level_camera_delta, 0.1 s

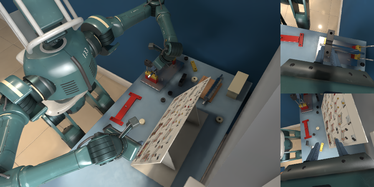R -71 672 312, 28 82 50, 83 5 -55, 50. L 22 807 779, -39 85 36, 63 -4 78, 19. Base. Camera 950, -5 80 60, 100 7 0

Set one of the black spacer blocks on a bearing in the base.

R500500500 L501506498500500500490 B500500500
